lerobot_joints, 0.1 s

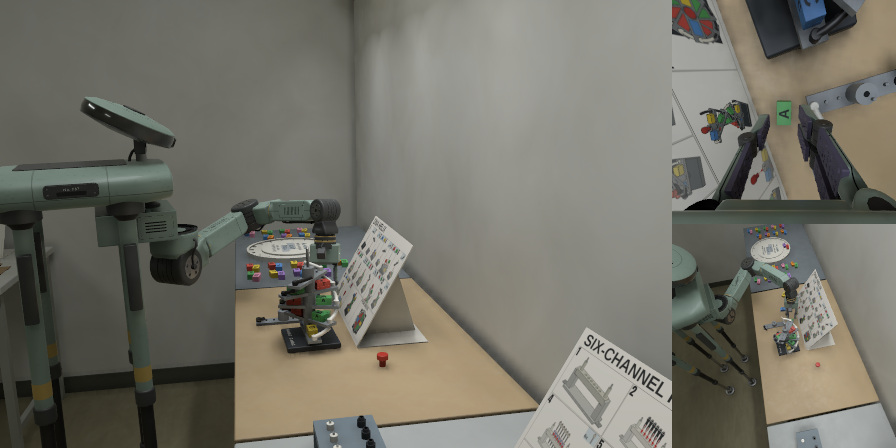R joints -46 102 76 114 67 92 49, 627 -128 926, -8 -13 -99, -87 50 0, 36. Torso joints 614. Base. Camera 38 -1697 1478, 36 91 -20, 93 -38 -2
{"j1.pos": -45.9, "j2.pos": 101.5, "j3.pos": 76.4, "j4.pos": 113.8, "j5.pos": 67.0, "j6.pos": 91.7, "j7.pos": 48.9, "grip.pos": 30, "t1.pos": 614.0, "forward.pos": 0.0, "left.pos": 0.0, "turn_left.pos": 0.0}

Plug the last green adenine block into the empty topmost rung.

{"j1.pos": -46.0, "j2.pos": 100.0, "j3.pos": 78.5, "j4.pos": 115.0, "j5.pos": 69.2, "j6.pos": 90.2, "j7.pos": 49.1, "grip.pos": 30, "t1.pos": 614.0, "forward.pos": -0.1, "left.pos": -0.2, "turn_left.pos": 0.0}
